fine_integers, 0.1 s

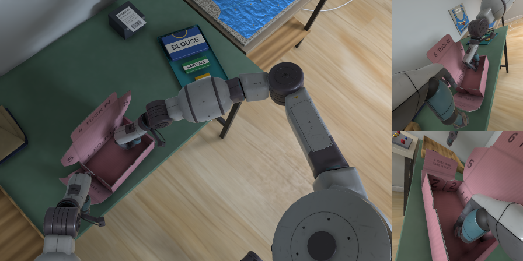R 774 -12 22, 0 1 -100, 60 80 1, 0, tips 18 51 152, 25 62 154, 9 56 79. L 691 231 178, 2 -7 -100, -74 67 -6, 54, tips 22 -6 153, 22 -106 155, 9 -55 93. Base. Camera 312 320 1509, 20 -35 -91, -71 -70 11
77429,-1247,2240,-9906,-29797,-176,0,1765,5056,15186,2547,6153,15420,864,5568,7861,69051,23137,17760,12624,-28593,1180,5431,2154,-575,15318,2154,-10636,15456,854,-5455,9265,0,0,0

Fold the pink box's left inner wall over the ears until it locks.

77205,-1535,205,-9856,-29746,58,0,2460,7812,14006,3143,3480,14119,862,5570,7850,68653,23987,17366,14674,-27504,1722,4680,2154,-1074,15318,2154,-10136,15456,856,-5465,9219,1,4,1
